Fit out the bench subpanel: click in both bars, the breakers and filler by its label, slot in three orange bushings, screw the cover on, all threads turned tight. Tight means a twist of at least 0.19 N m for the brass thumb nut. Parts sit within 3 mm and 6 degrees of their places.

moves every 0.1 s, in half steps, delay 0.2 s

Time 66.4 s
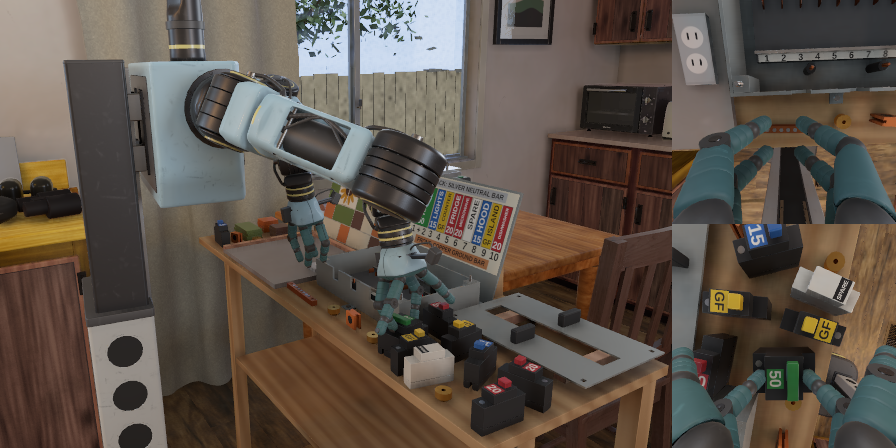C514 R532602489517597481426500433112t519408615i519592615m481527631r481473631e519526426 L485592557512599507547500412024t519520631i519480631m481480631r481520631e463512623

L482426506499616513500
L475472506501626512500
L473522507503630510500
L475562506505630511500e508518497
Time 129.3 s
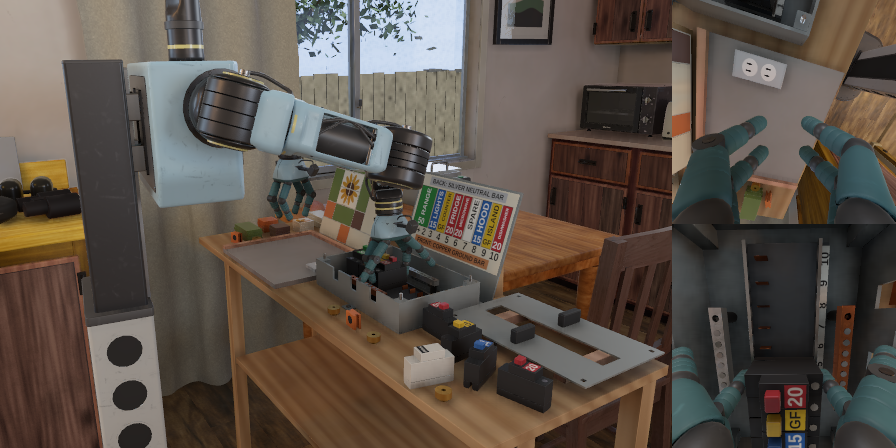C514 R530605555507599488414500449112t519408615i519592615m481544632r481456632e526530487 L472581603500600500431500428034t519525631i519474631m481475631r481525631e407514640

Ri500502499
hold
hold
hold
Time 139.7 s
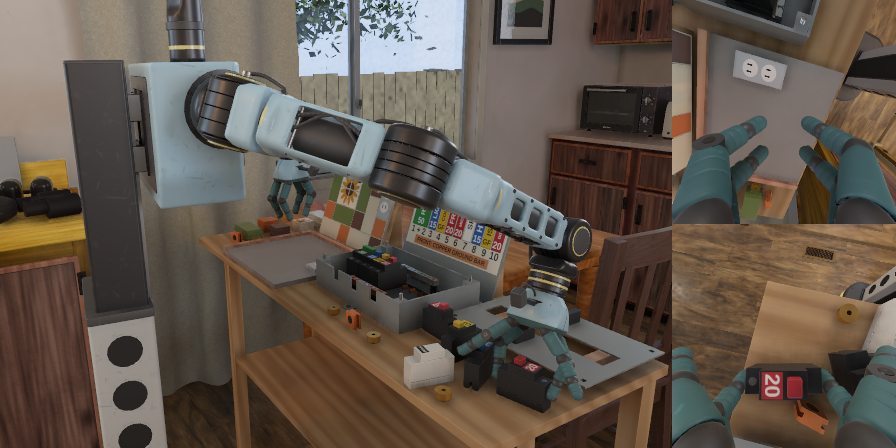C514 R568608448468589468430500571112t519408615i519593615m481544632r481455632e524525434 L472581603500600500431500428034t519525631i519474631m481475631r481525631e407514640

R500478500
R498452501500498500500
R497412502500488500500
R493378507500472500500
R487368527500438500500
R476376549500404500500
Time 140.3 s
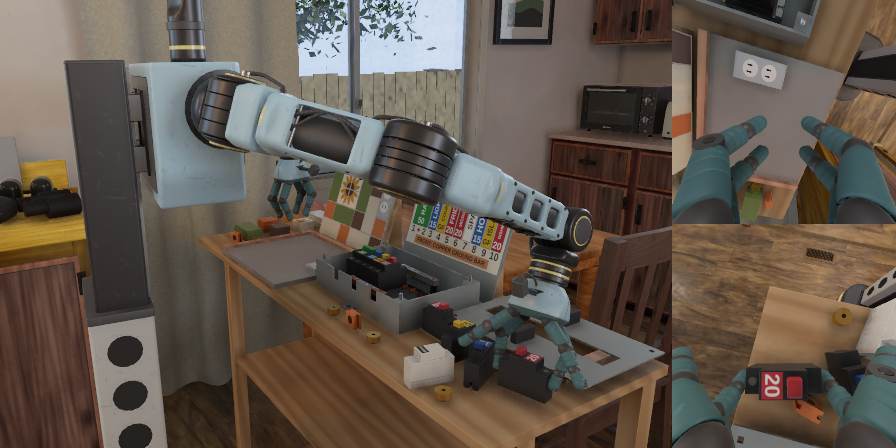C514 R568599448469589467427500569112t519408615i519593615m481544632r481455632e523520430 L472581603500600500431500428034t519525631i519474631m481475631r481525631e407514640

R466408576500380500500
R460438595498368501500
R454470607498364501500e502488503
R453490613498362501500e506492508
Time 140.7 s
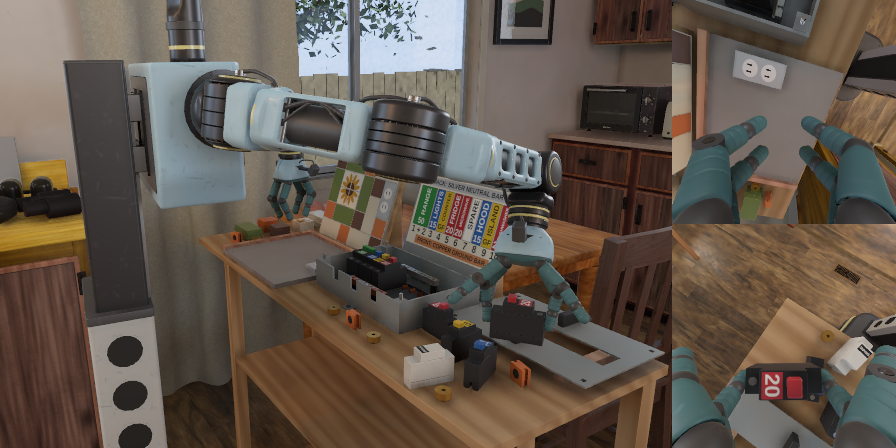C514 R565581456490590457403501524112t519408615i519593615m481544632r481455632e520514425 L472581603500600500431500428034t519525631i519474631m481475631r481525631e407514640

R451500614500362500500e506494508
R450504612501364502500e505496507
R450506612501364502500
R451506611501364502500
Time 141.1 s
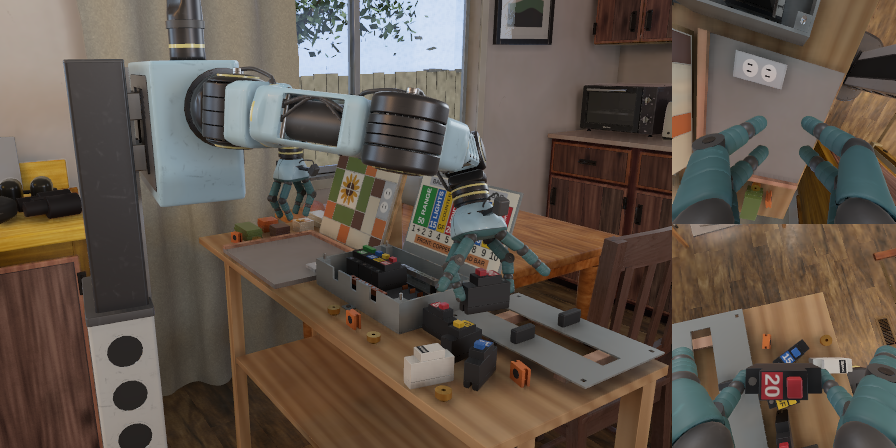C514 R560579472519589459409501459112t519408615i519593615m481544632r481455632e521513425 L472581603500600500431500428034t519525631i519474631m481475631r481525631e407514640

R453508613501362502500
R454508611500362500500
R456508610502362499500
R457506612503362500500e500496500
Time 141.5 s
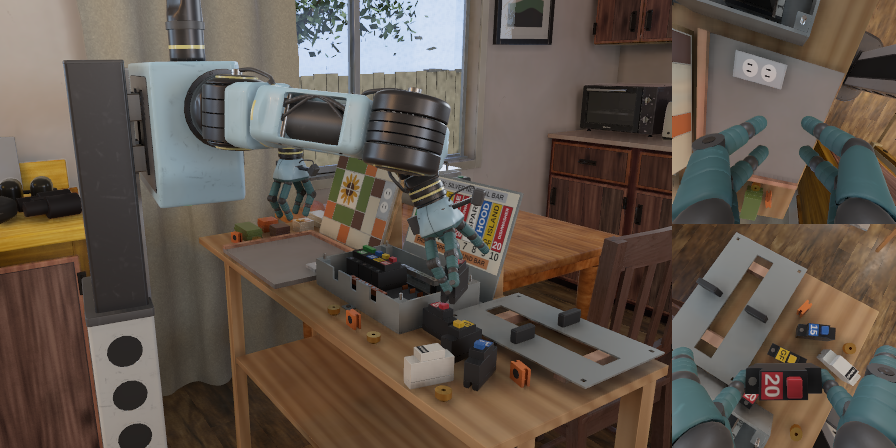C514 R552581492543589486471500404112t519408615i519592615m481544632r481455632e521514426 L472581603500600500431500428034t519525631i519474631m481475631r481525631e407514640

R459506611503362500500e503492505
R459506611503362500500e509490513
R460508610503362500500e517490527
R464506612503362500500
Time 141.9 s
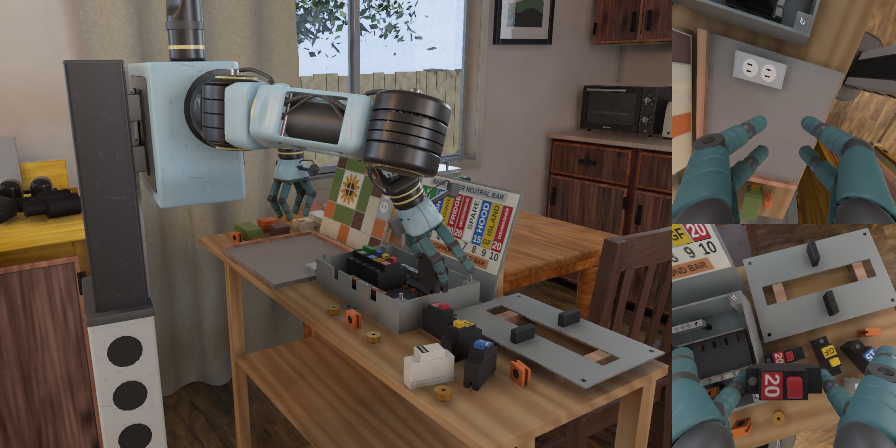C514 R546582509542589516536499407112t519408615i519592615m481544632r481455632e521513426 L472581603500600500431500428034t519525631i519474631m481475631r481525631e407514640

R465506613503362500500
R467504615503362500500
R466508618504362502500
R466516620504366502500
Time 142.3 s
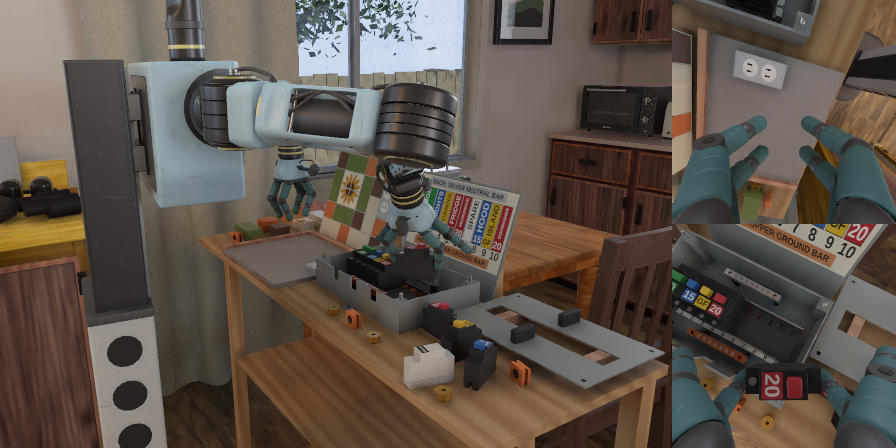C514 R539584529515590541594499467112t519408615i519592615m481544632r481455632e527512436 L472581603500600500431500428034t519525631i519474631m481475631r481525631e407514640

R467540615506386501500
R467562602506412501500
R475568572504446502500
R485558540
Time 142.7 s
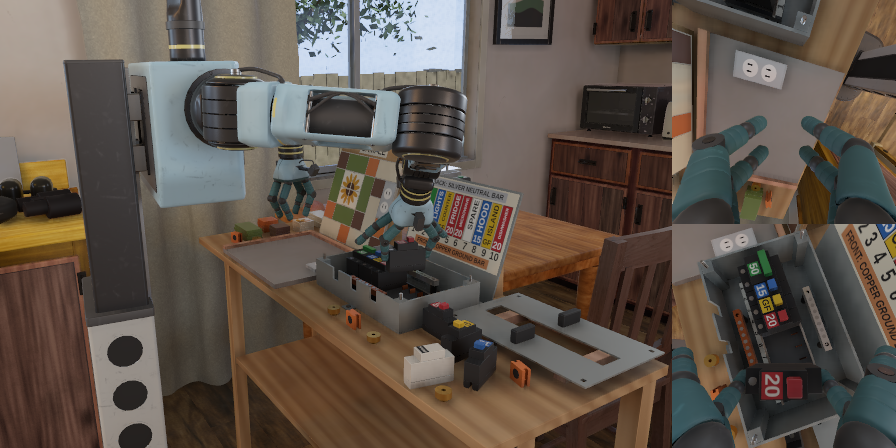C514 R533588548484590541593500536112t519408615i519592615m481544632r481455632e532516455 L472581603500600500431500428034t519525631i519474631m481475631r481525631e407514640

R493538517503490500500
R498520504
hold
hold
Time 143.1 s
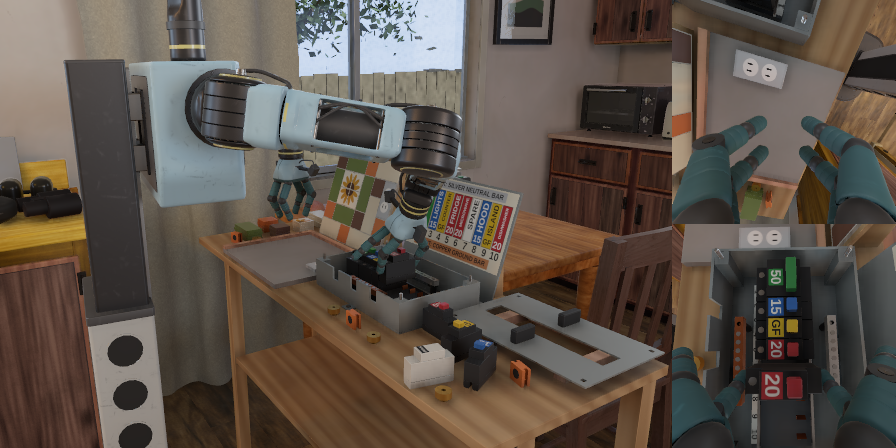C514 R530597555476589539585500552112t519408615i519592615m481544632r481455632e532522462 L472581603500600500431500428034t519525631i519474631m481475631r481525631e406514640

hold
hold
hold
hold
hold
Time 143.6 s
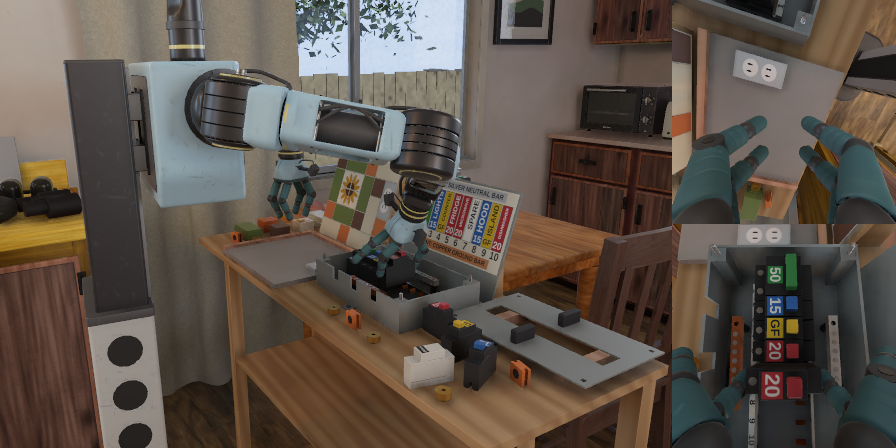C514 R530598555476589539585500552112t519408615i519592615m481544632r481455632e532522463 L472581603500600500431500428034t519525631i519474631m481475631r481525631e407514640

R499498496
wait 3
R498502504495500506500
R499506508489500513500
R499512508489500513500
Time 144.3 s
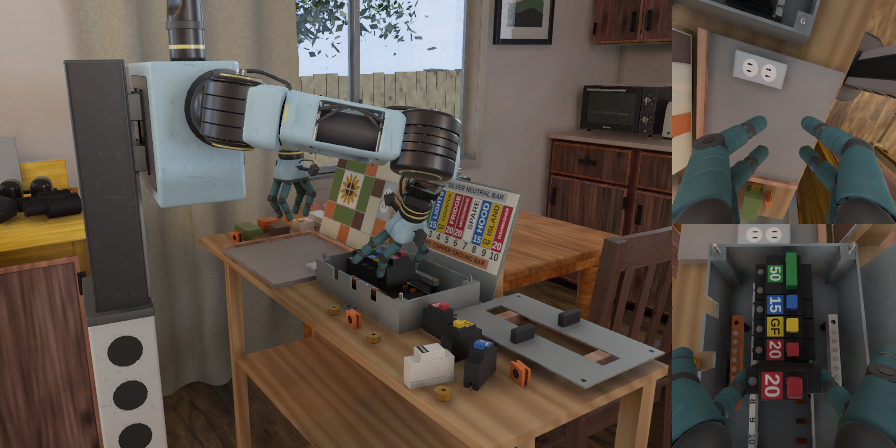C514 R530598555476589539585501552112t519408615i519592615m481544632r481455632e532522463 L472581603500600500431500428034t519525631i519474631m481475631r481525631e407514640

R498516504
R498518501
R499516498
R503512500
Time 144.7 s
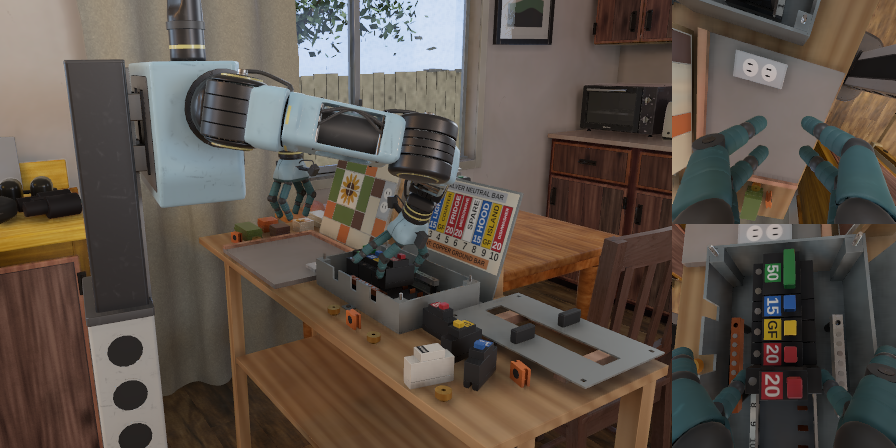C514 R530600556471589534585508552112t519408615i519592615m481544632r481455632e532524467 L472581603500600500431500428034t519525631i519474631m481475631r481525631e407514640

R507506503502502499500
R503506500504502492500
R498508497508500487500
R494508495508500487500
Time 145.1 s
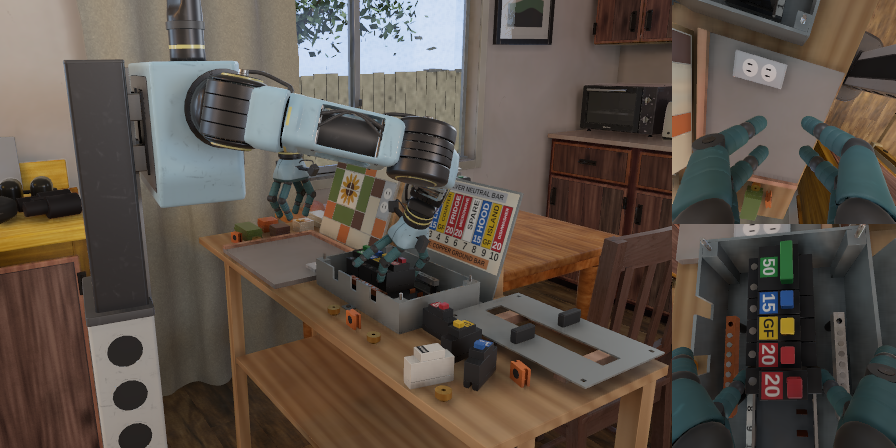C514 R531602557472589535585507551112t519408615i519592615m481543632r481455632e531525467 L472581603500600500431500428034t519525631i519474631m481475631r481525631e407514640

R494506495
Re501494494
R495500496
hold
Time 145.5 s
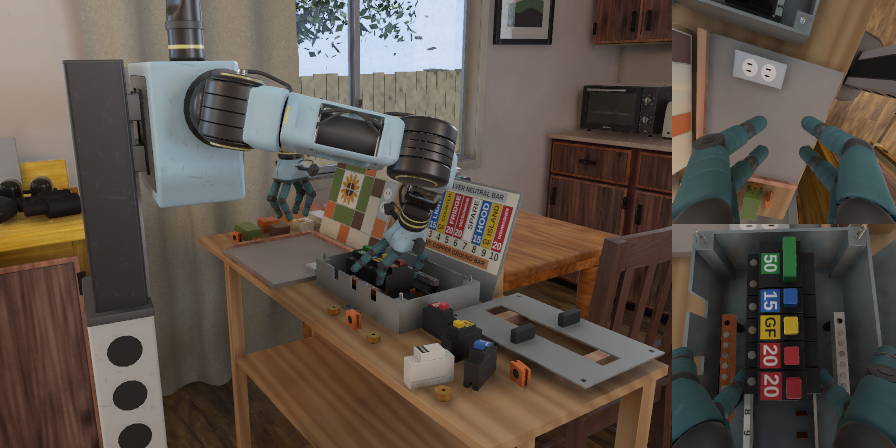C514 R530603556477589538586500551112t519408615i519592615m481543632r481455632e532525465 L472581603500600500431500428034t519525631i519474631m481475631r481525631e407514640

hold
hold
R498500497
hold
hold
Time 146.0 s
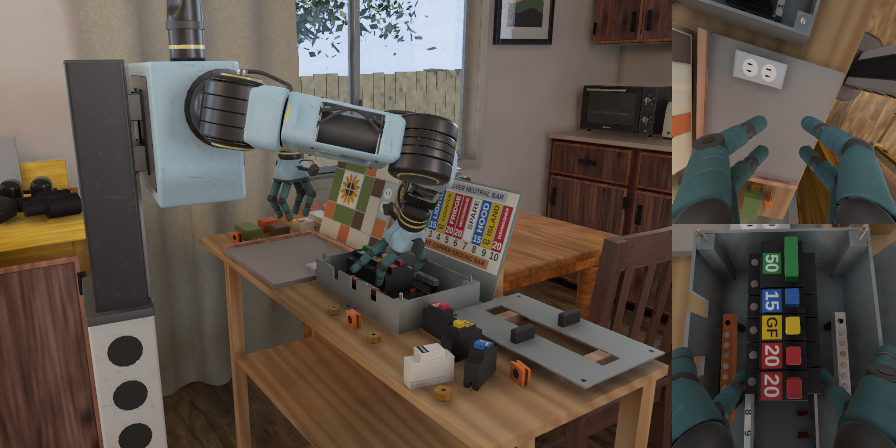C514 R530603556477590538586500552112t519408615i519592615m481543632r481455632e532524465 L472581603500600500431500428034t519525631i519474631m481475631r481525631e407514640

Rm500511500r500490500
Rm500513499r500488499
Rm500515498r500487498
R499500498m500508499r500493499
Rm500500499r500501500
Rm500495500r500504500
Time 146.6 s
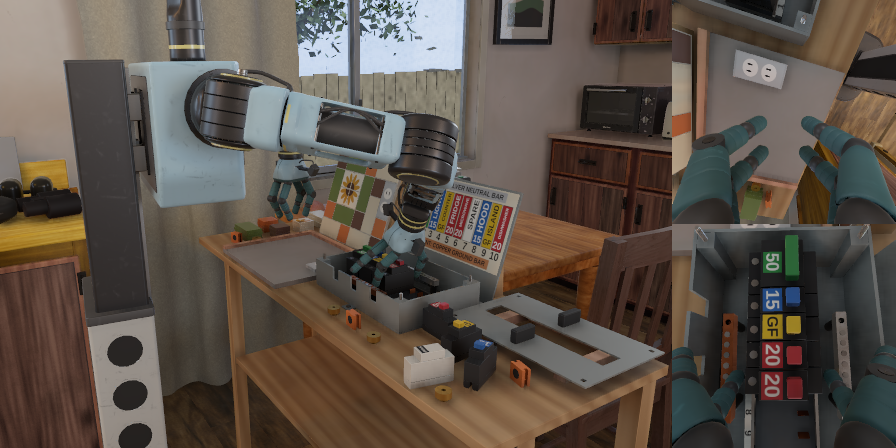C514 R530603556477590538586500552112t519408615i519592615m481556631r481446631e532524465 L472581603500600500431500428034t519525631i519474631m481475631r481525631e407514640

Rm500493500r500506499
Rm500496500r500504500
Rm500499500r500501500
Rr500498500
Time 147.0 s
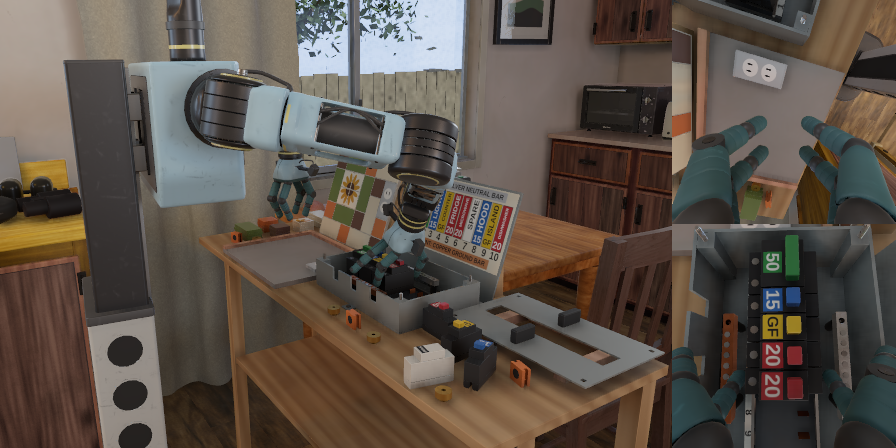C514 R530603556477590538586501552112t519408615i519592615m481551631r481450631e532524465 L472581603500600500431500428034t519525631i519474631m481475631r481525631e407514640

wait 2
R499482498
R499464498
R499442498
R497430495
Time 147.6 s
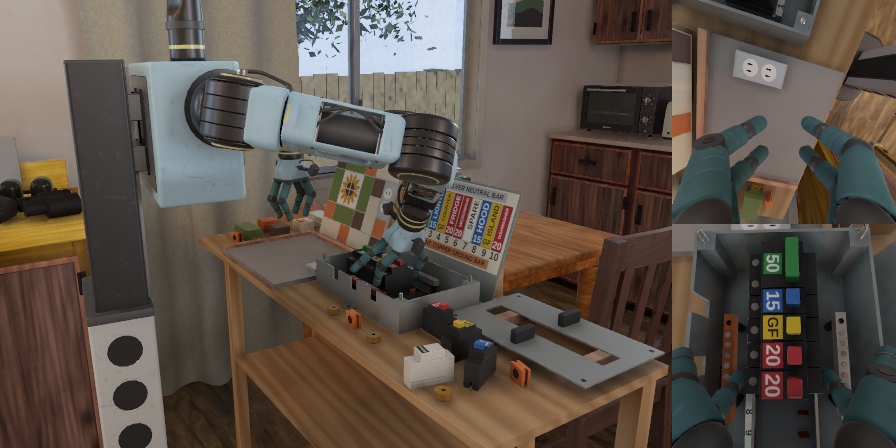C514 R530602556477589538586500552112t519408615i519592615m481551631r481449631e532524465 L472581603500600500431500428034t519525631i519474631m481475631r481525631e407514640

R482432488
R465444478
R448464468
R435482461e499482464
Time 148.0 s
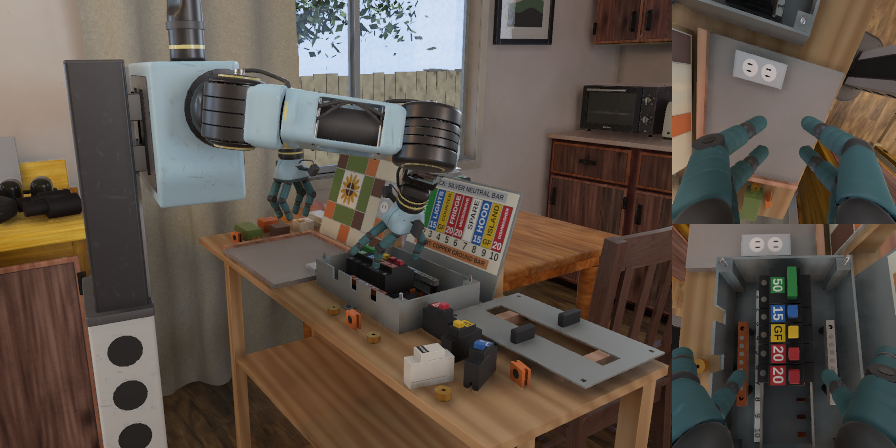C514 R528591555477590538586500551112t519408615i519592615m481551631r481449631e533518461 L472581603500600500431500428034t519525631i519474631m481475631r481525631e407514640

R430496457e498484462
R435504461
R464512477
R494520495
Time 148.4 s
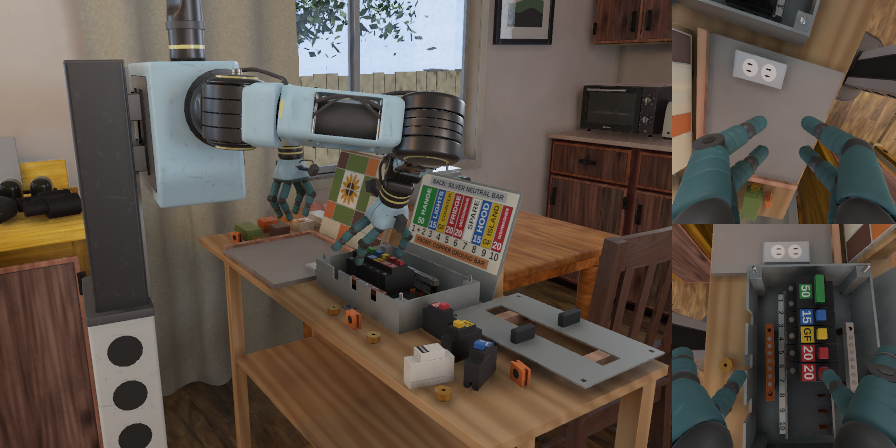C514 R519589550477590538586500551112t519408615i519592615m481551631r481449631e532516457 L472581603500600500431500428034t519525631i519474631m481475631r481525631e407514640

R508524504
R508524504
R504524502
R499524498
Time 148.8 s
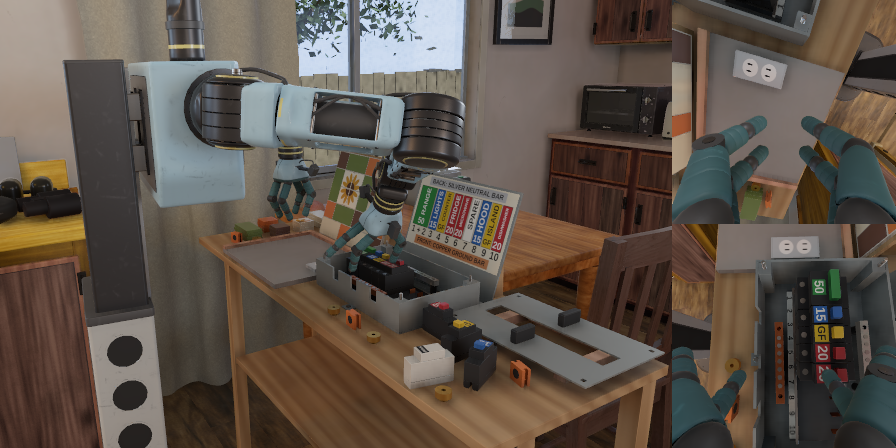C514 R517593549477589538586501551112t519408615i519592615m481551631r481449631e532517456 L472581603500600500431500428034t519525631i519474631m481475631r481525631e407514640

R498526497500500500500
R499530498
R502532499m500497502
R502532499m500495503
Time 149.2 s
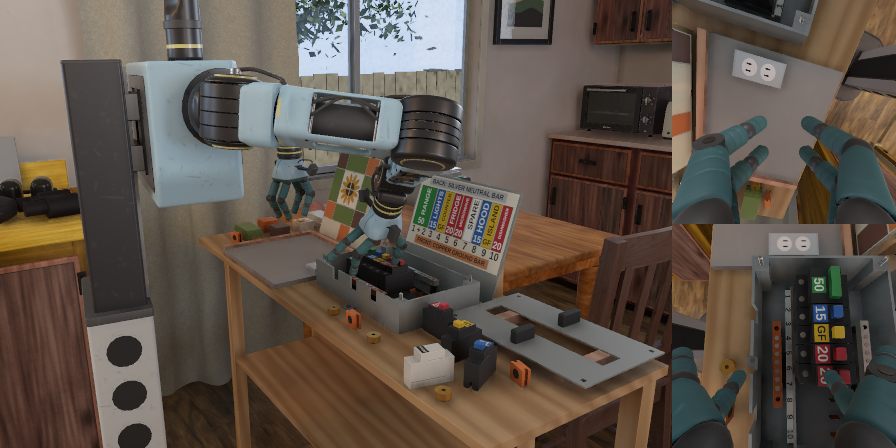C514 R517594549479589539586498552112t519408615i519592615m481553630r481449631e532517456 L471581603500600500431500428034t519525631i519474631m481475631r481525631e407514640

R502532499m500494504
R502528499m500493504
R502516499
R502500499m500493504
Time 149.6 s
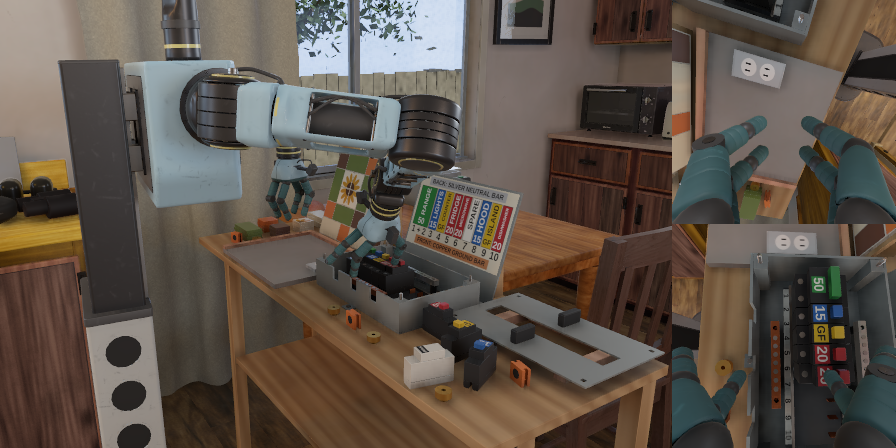C514 R517595549482589541586494551112t519408615i519592615m481553631r481449631e532517456 L471581602500600500431500428034t519525631i519474631m481475631r481525631e407514640

R502488499m500492504
R500480497m500492503
R498482497m500494501
Rm500500498
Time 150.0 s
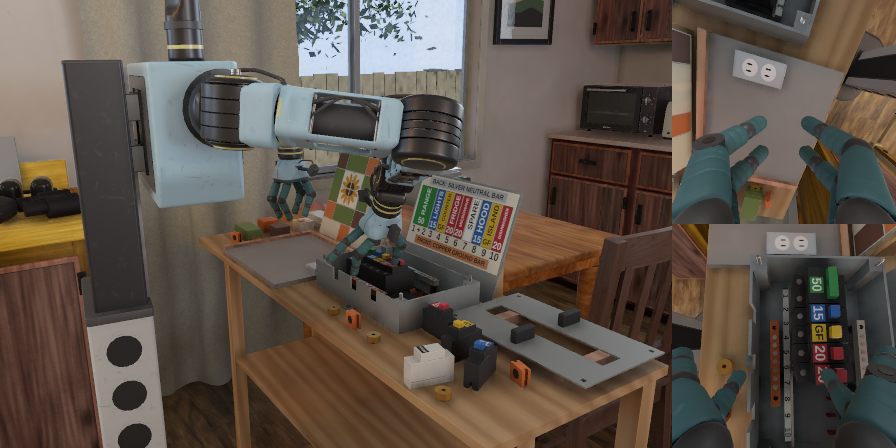C514 R518593549480590539586497551112t519408615i519592615m481549633r481449631e532517456 L472581603500600500431500428034t519525631i519474631m481475631r481525631e407514640

Rm500504497
R496496498m500505497
Rm500504498
Rm500503499
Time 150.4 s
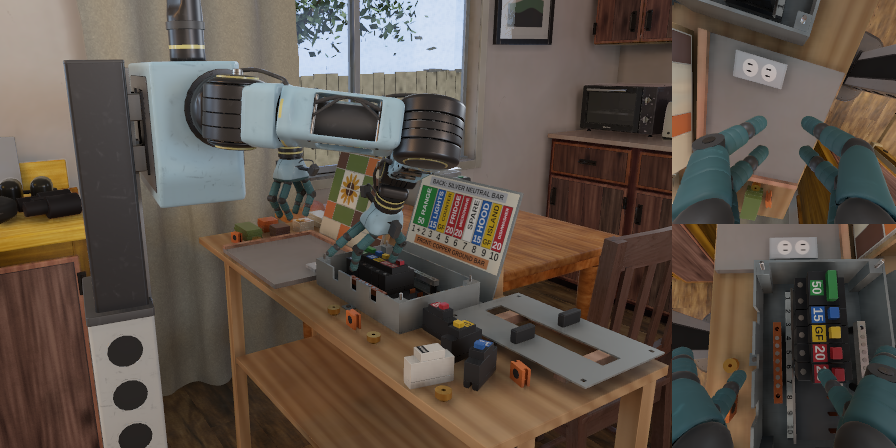C514 R517591549477589538586500552112t519408615i519592615m481548632r481449631e532517455 L472581603500600500431500428034t519525631i519474631m481475631r481525631e407514640

hold
R505492504
R517482510
R537482520
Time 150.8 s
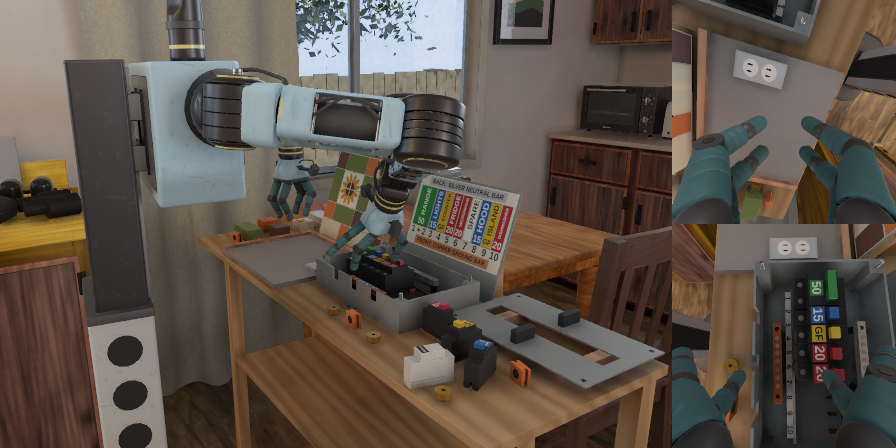C514 R518591549477589538586500552112t519408615i519592615m481551631r481449631e532517455 L472581603500600500431500428034t519525631i519474631m481475631r481525631e407514640

R555490532502498499500
R560500536
R552506532
R537506520
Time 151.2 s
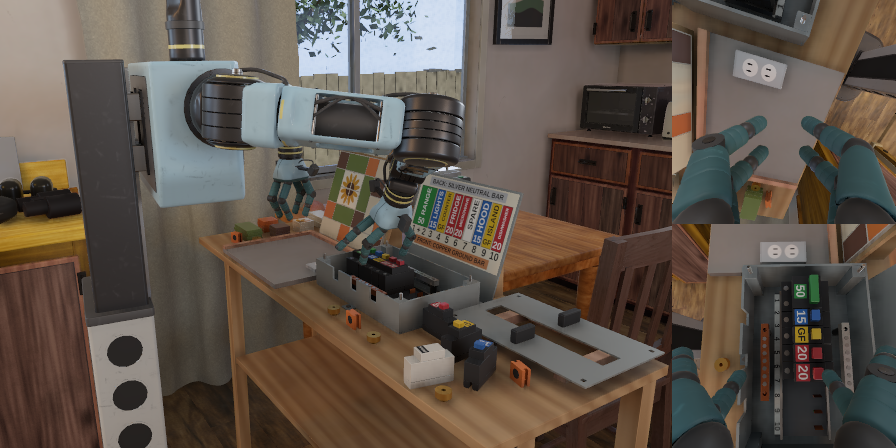C514 R524589552477589538585500552112t519408615i519592615m481551631r481449631e532516458 L472581603500600500431500428034t519525631i519474631m481475631r481525631e407514640

R520504510
hold
hold
hold
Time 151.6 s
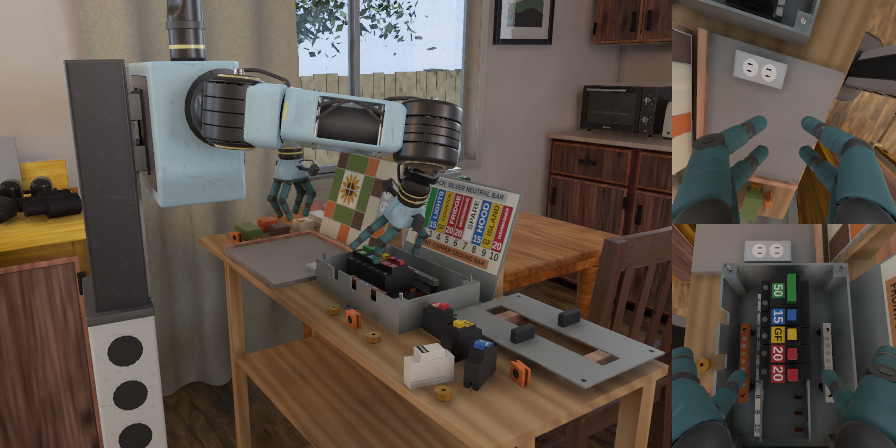C514 R530590556476589538585500553112t519408615i519592615m481551631r481449631e533518462 L472581603500600500431500428034t519525631i519474631m481475631r481525631e407514640

Rm500499500r500501500
Rm500483501r500517501
hold
Rm500484500r500515500
Rr500508499
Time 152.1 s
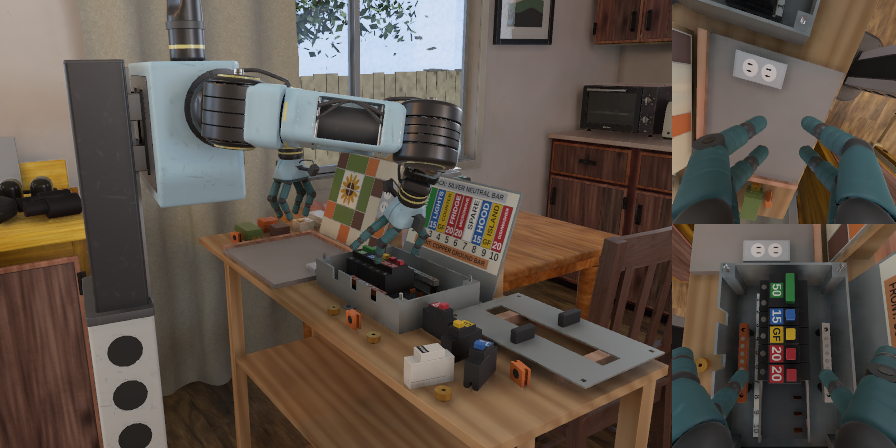C514 R530590556477589539585500552112t519408615i519592615m481545632r481455632e533518462 L472581603500600500431500428034t519525631i519474631m481475631r481525631e407514640

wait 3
Rr500501500
hold
hold
R499512498
R499524498e499506506
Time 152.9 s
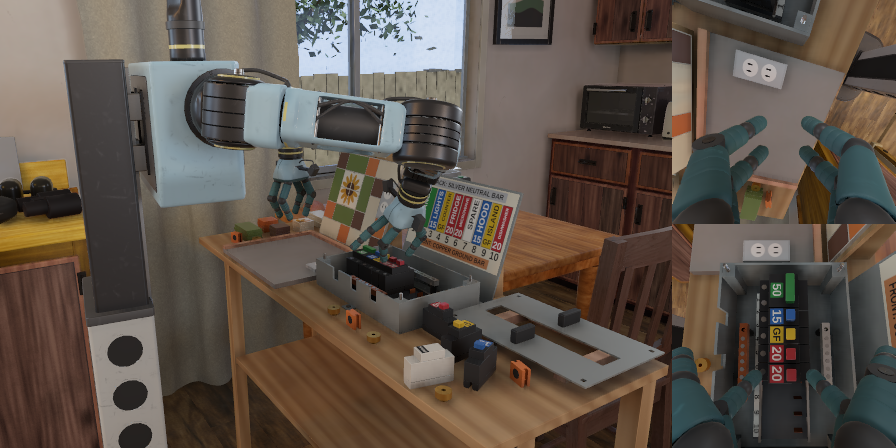C514 R530590556477589539585500552112t519408615i519592615m481533631r481467631e533518462 L472581603500600500431500428034t519525631i519474631m481475631r481525631e407514640

R499532498
R499530498
R500526497
R500522497
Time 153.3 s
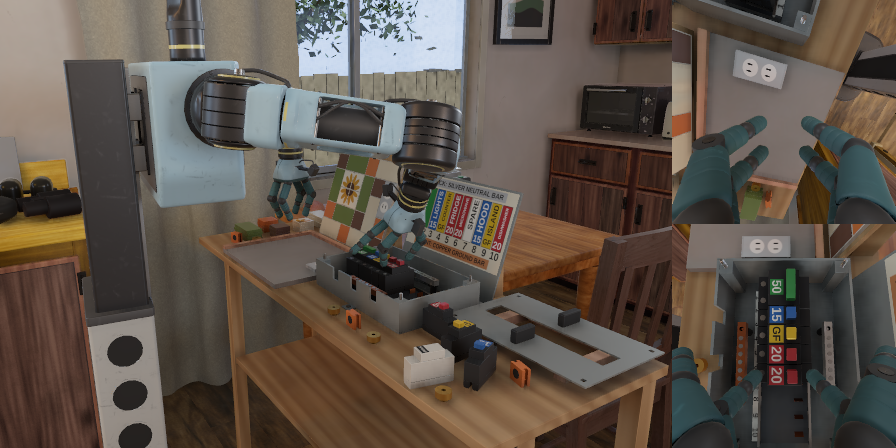C514 R530594556477589539585500552112t519408615i519592615m481533631r481467631e532520463 L472581603500600500431500428034t519525631i519474631m481475631r481525631e407514640

R499522498
R498522497
R498526497
R499528498501500502500
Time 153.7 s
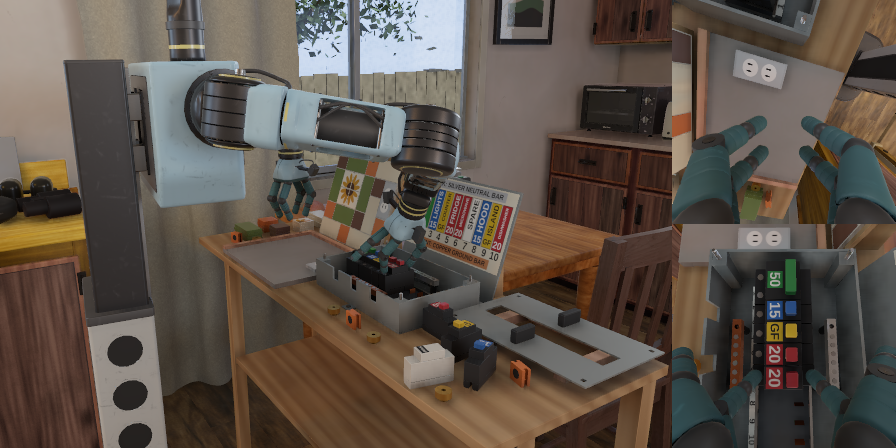C514 R530597556477589539585499552112t519408615i519592615m481533631r481467631e532521464 L472581603500600500431500428034t519525631i519474631m481475631r481525631e407514640

R499530498m500499501r500501501
R499526498r500501502
R499516498m500498502r500502503
R499506498m500498503r500505503
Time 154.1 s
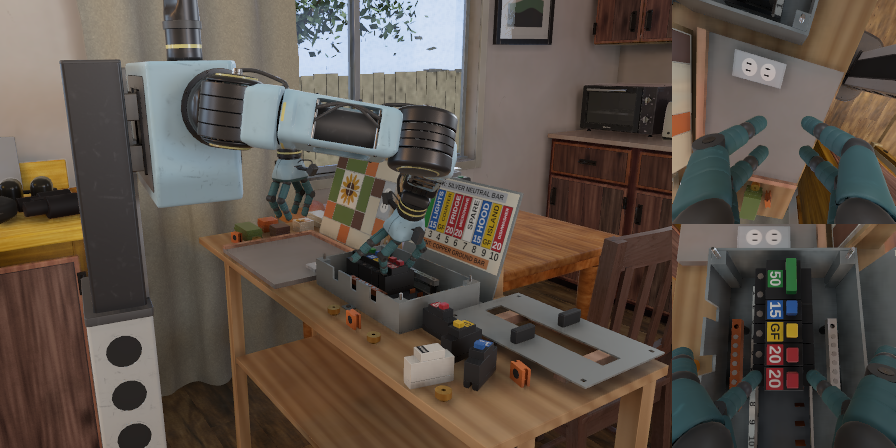C514 R530597556477589539585499552112t519408615i519592615m481533630r481467630e532521464 L472581603500600500431500428034t519525631i519474631m481475631r481525631e407514640

R499496498
R499490498
R497488500m500500498r500500498
R496490498m500503497r500496497
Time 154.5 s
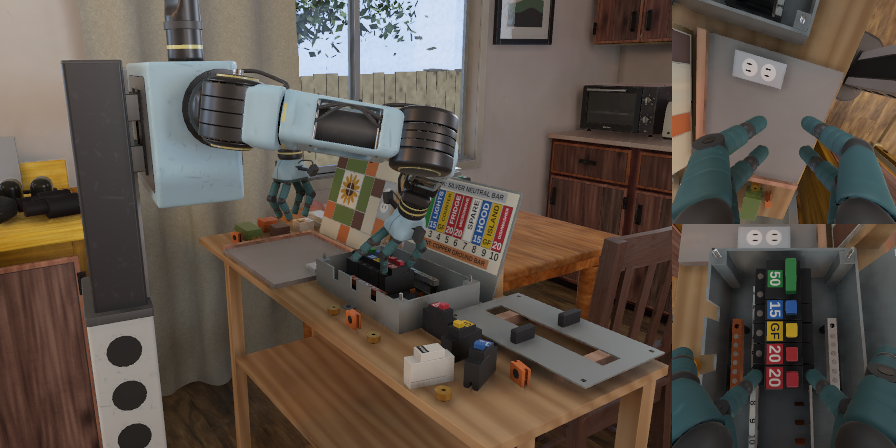C514 R530597556477589538585500552112t519408615i519592615m481533633r481468633e532521464 L472581603500600500431500428034t519525631i519474631m481475631r481525631e407514640

Rm500501497r500493497
Rm500500499r500497498
Rr500501500
Rm500500501
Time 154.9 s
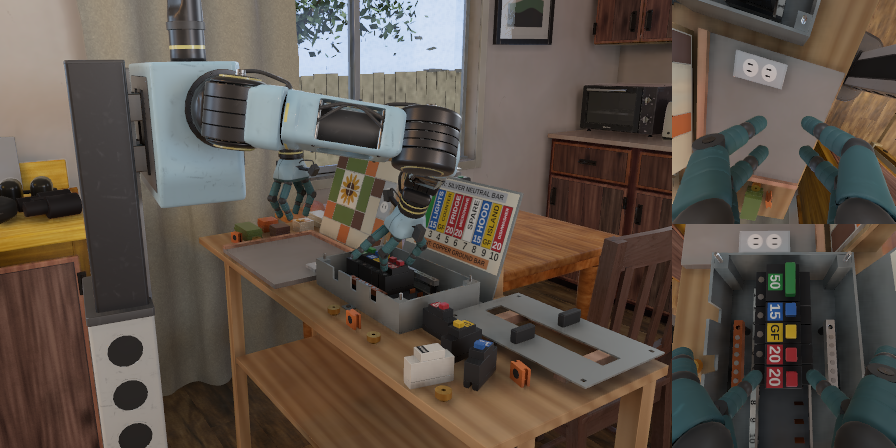C514 R530595556476589539585500552112t519408615i519592615m481533630r481465630e532521463 L472581603500600500431500428034t519525631i519474631m481475631r481525631e406514640

R499496498500502500500r500502501
R499480491500506500500
R500460480499516498500r500501501
R502448447496548498500
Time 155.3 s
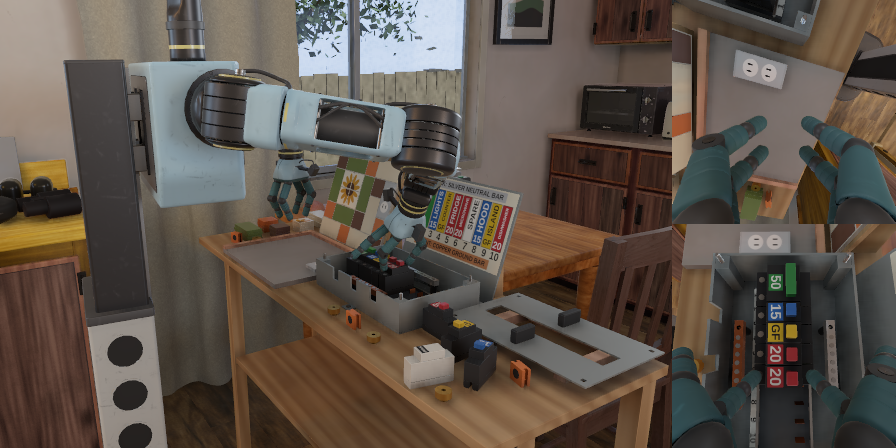C514 R530595556477589539585500552112t519408615i519592615m481533631r481467630e532520462 L472581603500600500431500428034t519525631i519474631m481475631r481525631e407514640

R504448413493584497500
R503462387494612499500
R501478374493628500500
R501490371494636502500e467486398
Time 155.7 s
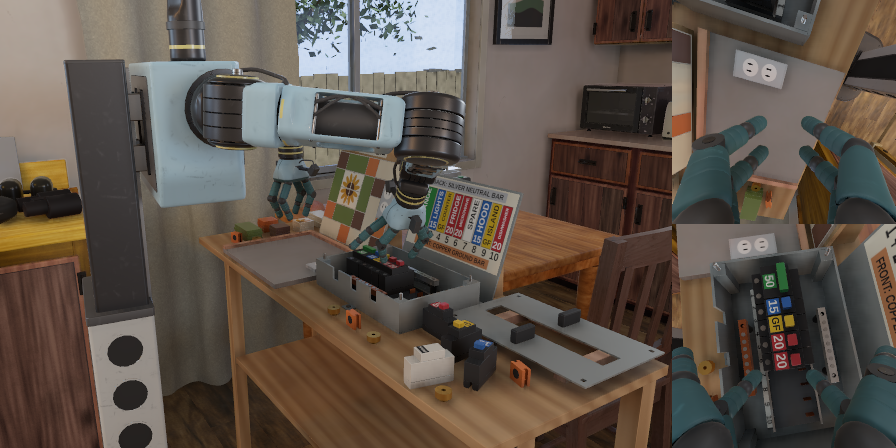C514 R531588547490590541597499525112t519408615i519592615m481533631r481467631e531513449 L472581603500600500431500428034t519525631i519474631m481475631r481525631e406514640

R504496372492638503500e467496416
R508500374493640505500
R508502374493640505500
R510502373495640506500
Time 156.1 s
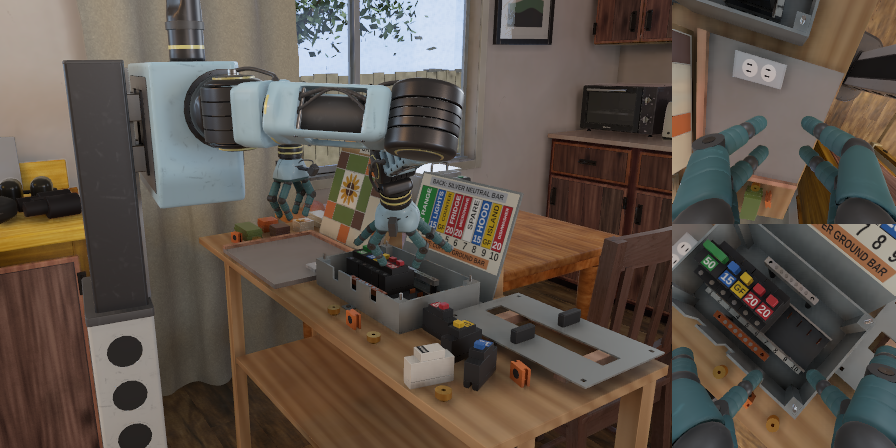C514 R532586529515592537593500463112t519408615i519592615m481533631r481467631e527511437 L472581603500600500431500428034t519525631i519474631m481475631r481525631e407514640

R510502370495640506500
R510502370495642506500e474508460
R510504370496642508500e472504461
R510504370497640510500e467500457
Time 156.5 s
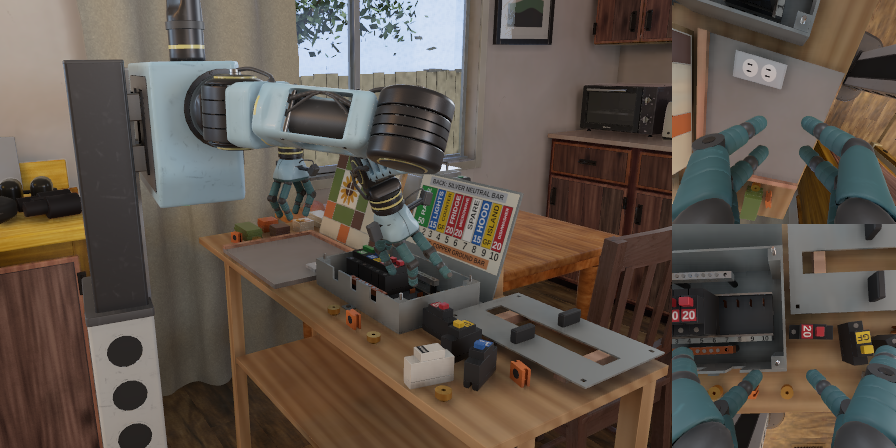C514 R534586509532594516541502409112t519408615i519592615m481533631r481467631e522513427 L472581603500600500431500428034t519525631i519474631m481475631r481525631e407514640

R512504369499640508500e462496454
R513504367501640509500
R513508367501638509500
R511522371503626508500
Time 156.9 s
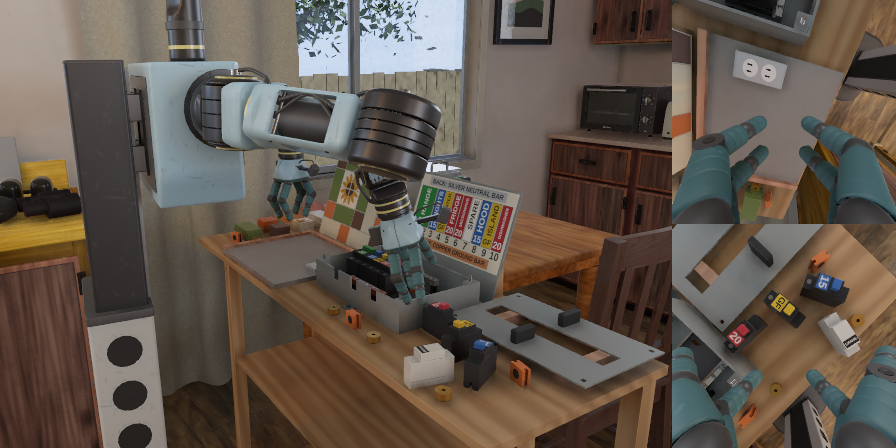C514 R536587486528595489457502410112t519408615i519592615m481533631r481467631e514513417 L472581603500600500431500428034t519525631i519474631m481475631r481525631e407514640

R510536380502606506500
R506542409500572503500
R504540443498540501500
R500528473
